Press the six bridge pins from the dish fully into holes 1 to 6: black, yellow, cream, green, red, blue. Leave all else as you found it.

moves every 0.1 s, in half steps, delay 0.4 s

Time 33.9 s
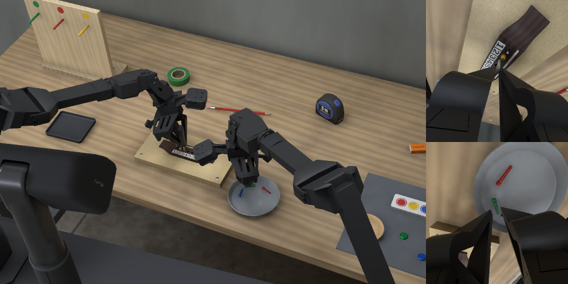C546 R499823525494600499505499400014 L462818553526596490512507599006

L492542494496502505500
L489550492495502506500
L484554491496502509500
L484546491496500509500
L487540491496500509500
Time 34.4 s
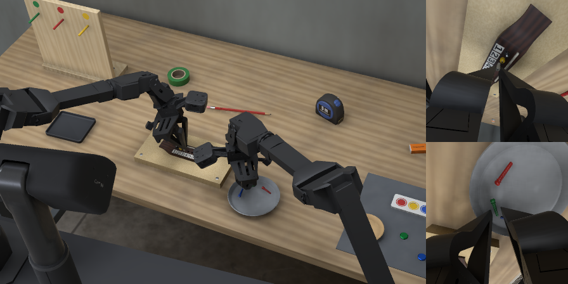C546 R498825524493600499504499400014 L462820553526596489516507598006

L495514494499500504500
L504488498501500498500
L506482499
L504482501502500497500
hold
hold
R496494502502500501486 L504482501502500497510
L504482501502500497508
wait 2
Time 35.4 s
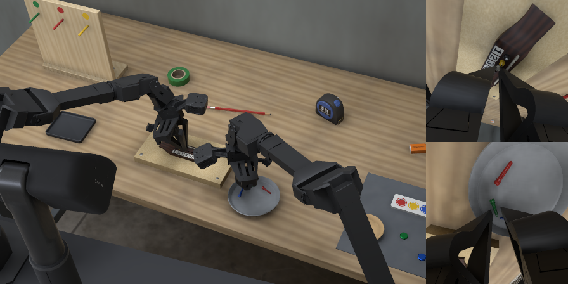C546 R498826524493600499504499400014 L462821553527596489516507598005

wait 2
R494454508506500505500 L505452504505500494500
R497422510509504509500 L506428505509500491500
R519410504502526514500 L510418500515502489500
R542406501495556521500 L514414495522506486500
R549408508488588531500 L522414486533514485500
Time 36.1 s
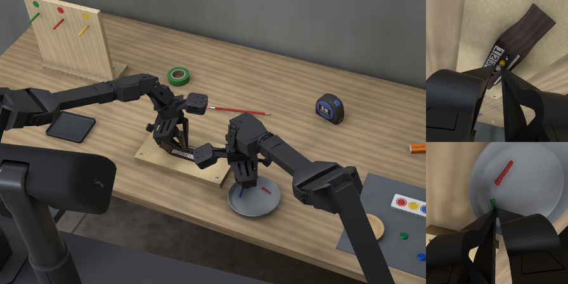C546 R498826524493600499504499400003 L462821553527596489516507598014

R538420515479608536500 L525424479541518485500
R517444527470620538500 L530428475548522485500
R500462534462622539500 L534430473549524484500
R488466541456622540500 L536430471550526482500
R480470545451620541500 L536432471548528481500
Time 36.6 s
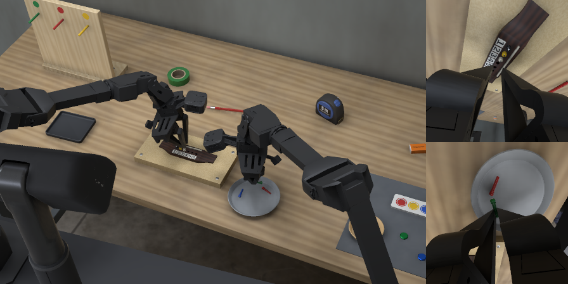C546 R503820523484599495474490404003 L463816552528596496519498598013

R475474548443618541500 L534432473548530481500
R469474549438614541500 L536434474546530481500
R464474550432610542500 L536436474546532481500
R457474553427606543500 L536438471544534480500
R450474555421600544500 L536438471542534479500
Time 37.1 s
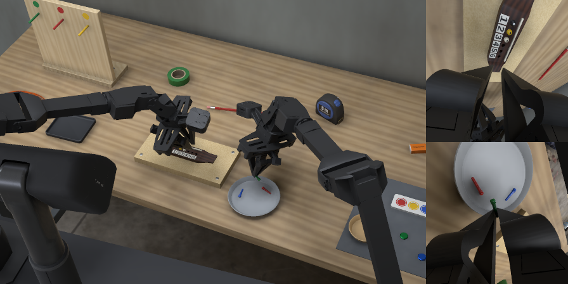C546 R503816528458590491423459452003 L468813547533593516533473590013

R443470558418594545500 L536438471541534478500
R432466557421580544500 L533438475538532478500
R425462552432564542500 L534444477531530481500
R428462542457540533500 L529466484524526488500
R434462529481520523500 L525488489516518492500
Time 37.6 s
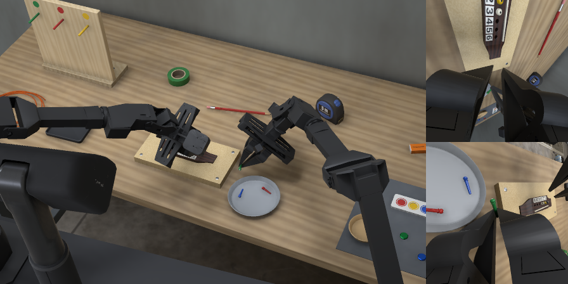C546 R496814536430572494432437538003 L473810542544584532548448571013

R452468519 L516494495511512495500
L511498495
hold
R493478507
hold
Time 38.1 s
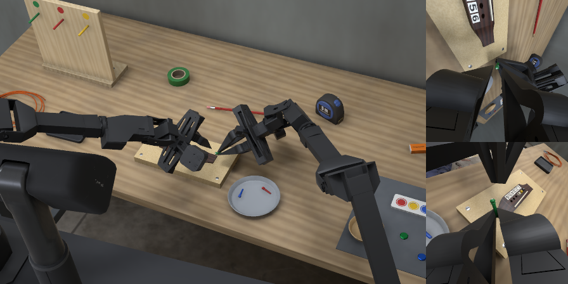C546 R484811544414551499472454584003 L479808538556574537555433550013

hold
L505498504
L507502510502502497500
L511502515
L513496517502500494500
L515490513
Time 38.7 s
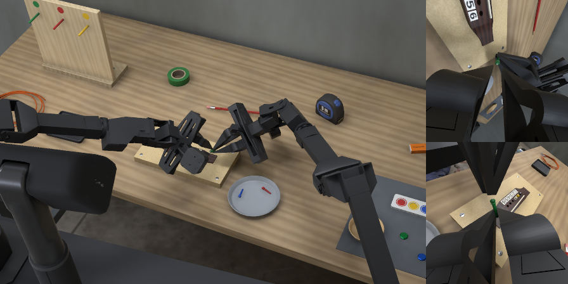C546 R481810545413550500473453584003 L480809538557574537556433548013

L515484511
hold
hold
hold
L507462500503500492500
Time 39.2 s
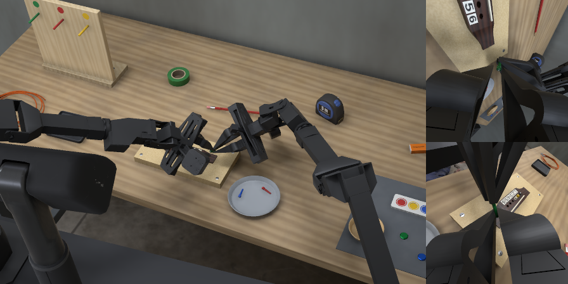C546 R481810545413550500473453584003 L480811540557574537556433548013

L505444494504500491500
L505440494
hold
L505440496504500488500
hold
hold
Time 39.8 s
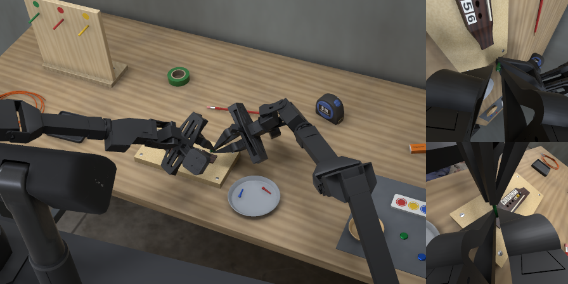C546 R481810545413550500473453584003 L481811540557574537556433548013

hold
L502474501502500494500
L499496504500500497500
L499500504
L499500504
hold
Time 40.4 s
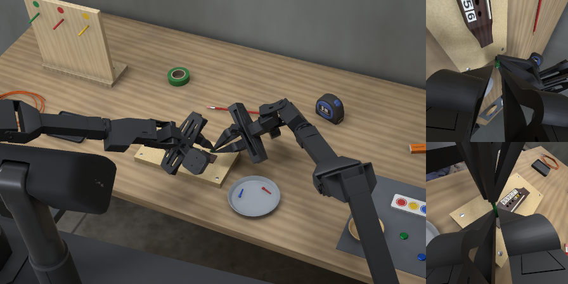C546 R481810545413550500473453584003 L481810539557573537556432548013

hold
hold
hold
L500494503501500498486
hold
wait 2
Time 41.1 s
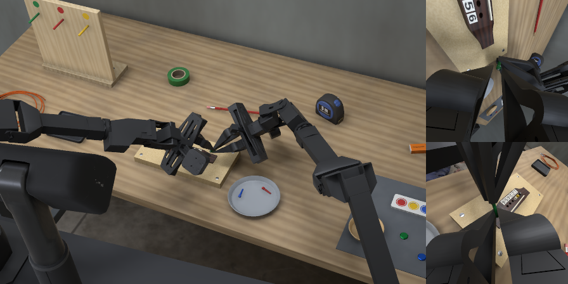C546 R481810545413550500473453584003 L480811539557573537556432548013

hold
hold
R495480504503500502511
hold
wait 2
R502466504505500504500 L496482502500498497500
